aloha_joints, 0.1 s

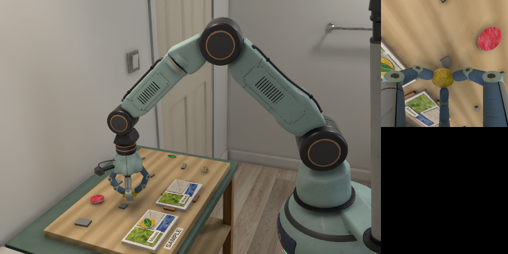R joints 14 29 96 4 45 72, 488 -127 60, 2 0 -100, 2 -100 0, 37, tips 0 -31 132, 22 13 132, -21 12 132. Torso joints 214. Base. Camera 390 850 683, -9 -92 -39, -99 11 -3
[0.247, 0.501, 1.677, 0.069, 0.779, 1.255, 0.26, 0.000, -0.031, 0.132, 0.022, 0.013, 0.132, -0.021, 0.012, 0.132, 0.214, 0.000, 0.000, 0.000]

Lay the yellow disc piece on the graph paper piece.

[0.306, 0.408, 1.846, 0.089, 0.710, 1.179, 0.16, 0.000, -0.029, 0.132, 0.019, 0.011, 0.131, -0.019, 0.011, 0.131, 0.214, 0.000, 0.000, 0.000]
